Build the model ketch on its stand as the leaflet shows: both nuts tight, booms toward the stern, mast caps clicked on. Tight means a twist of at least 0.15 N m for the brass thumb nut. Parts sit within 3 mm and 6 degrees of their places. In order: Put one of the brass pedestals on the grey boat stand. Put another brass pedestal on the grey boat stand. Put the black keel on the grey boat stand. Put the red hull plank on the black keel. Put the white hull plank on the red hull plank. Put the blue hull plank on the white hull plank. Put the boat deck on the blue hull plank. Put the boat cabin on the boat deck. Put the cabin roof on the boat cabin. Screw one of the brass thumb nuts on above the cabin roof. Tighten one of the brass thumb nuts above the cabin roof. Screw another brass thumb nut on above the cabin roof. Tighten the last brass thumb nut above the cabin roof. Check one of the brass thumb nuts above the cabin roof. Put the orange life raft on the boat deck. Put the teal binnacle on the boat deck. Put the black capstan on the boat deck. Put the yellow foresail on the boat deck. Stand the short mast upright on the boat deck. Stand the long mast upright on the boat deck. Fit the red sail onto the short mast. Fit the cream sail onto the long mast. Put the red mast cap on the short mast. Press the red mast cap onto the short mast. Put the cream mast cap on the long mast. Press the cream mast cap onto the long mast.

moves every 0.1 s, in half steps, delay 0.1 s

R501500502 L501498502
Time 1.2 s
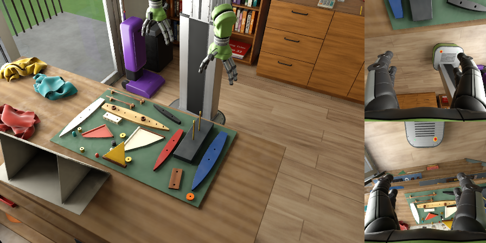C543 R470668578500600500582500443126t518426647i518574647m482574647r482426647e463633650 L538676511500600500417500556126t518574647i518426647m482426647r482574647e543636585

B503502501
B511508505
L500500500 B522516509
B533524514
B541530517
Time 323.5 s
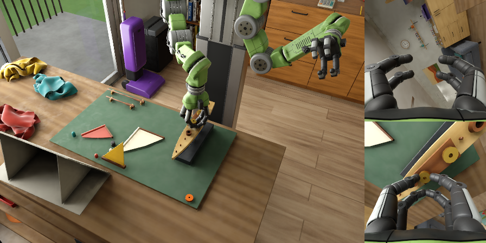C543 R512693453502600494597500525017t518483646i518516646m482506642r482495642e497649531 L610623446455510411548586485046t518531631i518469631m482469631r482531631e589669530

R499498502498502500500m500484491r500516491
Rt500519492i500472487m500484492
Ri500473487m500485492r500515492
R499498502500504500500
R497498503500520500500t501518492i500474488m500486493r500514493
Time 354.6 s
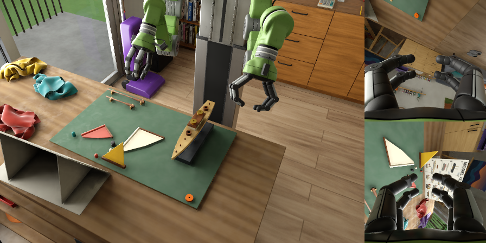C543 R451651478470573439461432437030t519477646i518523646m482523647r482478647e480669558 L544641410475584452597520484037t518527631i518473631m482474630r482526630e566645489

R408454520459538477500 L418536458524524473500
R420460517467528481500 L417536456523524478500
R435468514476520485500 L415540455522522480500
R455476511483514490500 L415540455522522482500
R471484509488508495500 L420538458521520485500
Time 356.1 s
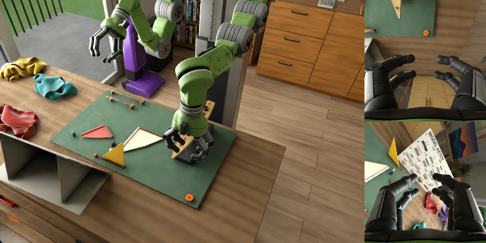C543 R427639483463558427433429478030t519477646i518523646m482523647r482478647e472670559 L504660389496600492589500455037t518527631i518473631m482474630r482526630e540610463

R502498501 L503498503
Re520484524 L505498505
Re520484524
R502498501
Re520484524
Re521484526
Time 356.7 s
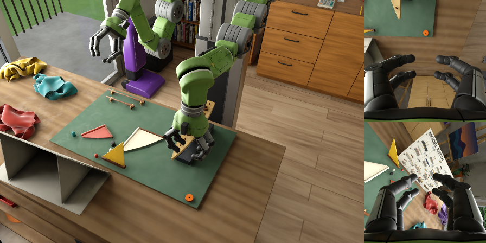C543 R427638483463558427433429478030t519477646i518523646m482523647r482478647e472670559 L505660389496600492589500455037t518527631i518473631m482474630r482526630e540611463

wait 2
R500502502 L503500503
R500508502e500510500 L503508503e500502498
R502518501e500520498 L503518503e500514498
R502526501e499530496 L503528503e500526498
R500536502e500538500 L501534504e500532498
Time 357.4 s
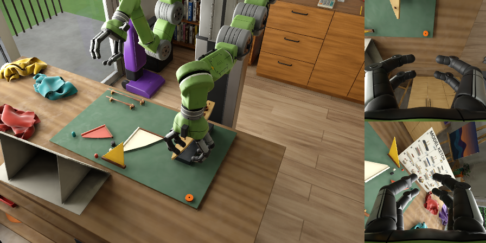C543 R427643483463558427433429478030t519477646i518523646m482523647r482478647e472674559 L505664389496600492589500455037t518527631i518473631m482474630r482526630e541614463

R500544502e503542503 L501542504e500538498
R500548502e506546507 L501548504e500542498
R501542504e502542501 L503542503e500538498
R501542504e502542501 L503542505e500538498
R500538502e500540498 L503536505e500536498
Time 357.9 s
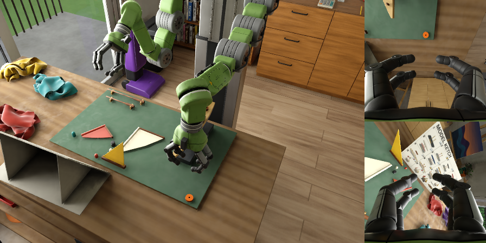C543 R427655483463558427433429478030t519477646i518523646m482523647r482478647e473685560 L505677389496600492589500455037t518527631i518473631m482474630r482526630e541626463

R502538501e500540498 L501536504e500536498
R502536501e499540496 L501536504e499534496
R500538502e500540498 L501540504e500536498
R500538502e500540498 L503538503e500536498
R500540502e500542500 L503538503e500536498
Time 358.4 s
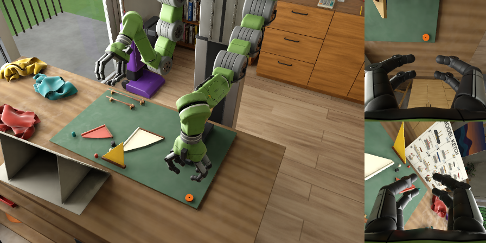C543 R427666483463558427433429478030t519477646i518523646m482523647r482478647e473696560 L505688389496600492589500455037t518527631i518473631m482474630r482526630e541637463

R502538501e500540498 L503538503e500538498
R502536501e499540496 L501536504e499536496
R500538502e500540498 L501536504e500536498
R500538502e500540498 L503538503e500536498
R500538502e500540498 L503536503e500536498
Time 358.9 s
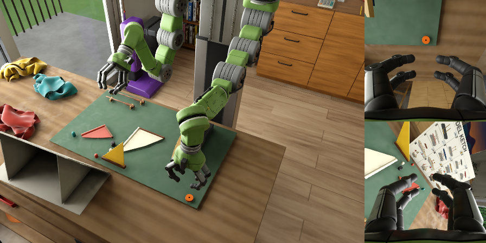C543 R427677483463558427433429478030t519477646i518523646m482523647r482478647e473707560 L505699389496600492589500455037t518527631i518473631m482474630r482526630e541648463

R500538502e500540498 L501538504e500536498
R500536502e500540498 L501538504e500536498
R500538502e500540500 L503538503e500536498
R502536501e500540498 L503536503e500534498
R502536501e500540498 L501536504e500536498
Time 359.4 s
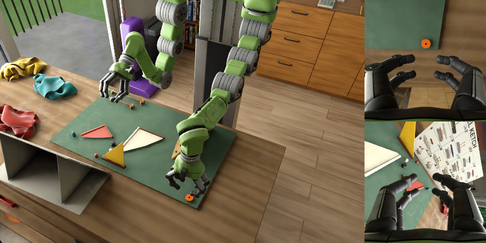C543 R427688483463558427433429478030t519477646i518523646m482523647r482478647e473718560 L505709389496600492589500455037t518527631i518473631m482474630r482526630e541659463

R500538502e500540498 L501536504e500536498
R500538502e500540498 L501536504e500536498
R500530502e496536493 L503530503e500532498
R500520502e493530489 L503522503e499526496
R500510502e496520491 L501512504e500514498
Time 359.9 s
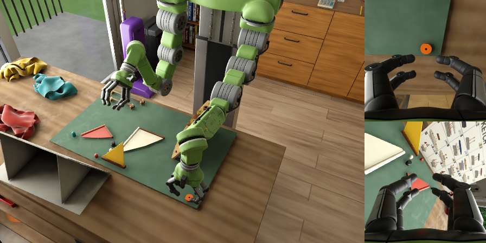C543 R427697483463558427433429478030t519477646i518523646m482523647r482478647e472728559 L505718389496600492589500455037t518527631i518473631m482474630r482526630e541669463

Le500502498
hold
L503498503
hold
hold
hold
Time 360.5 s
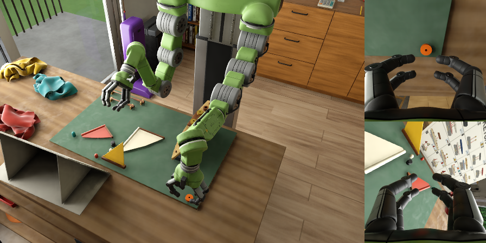C543 R427697483463558427433429478030t519477646i518523646m482523647r482478647e471728559 L505719389496600492589500455037t518527631i518473631m482474630r482526630e540669463

hold
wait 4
L500516502
L502534501
L502540501
L502536501
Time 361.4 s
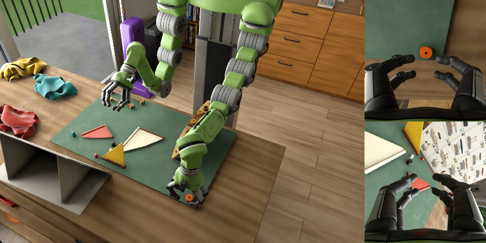C543 R427697483463558427433429478030t519477646i518523646m482523647r482478647e471728559 L505725389496600492589500455037t518527631i518473631m482474630r482526630e541671463

L502530501500500500500
L501520504
L501508504
L501504504
hold
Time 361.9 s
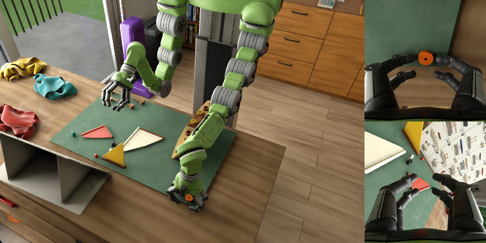C543 R427697483463558427433429478030t519477646i518523646m482523647r482478647e471728559 L505729389496600492589500455037t518527631i518474630m482474630r482526630e541672463

hold
Lt500493500i500505500m500505500r500495500
Li500510500m500510500r500490500
Li500507500m500505500r500495500
Li500504501m500505500r500495500
Lt500502500i500502500m500503499r500497499
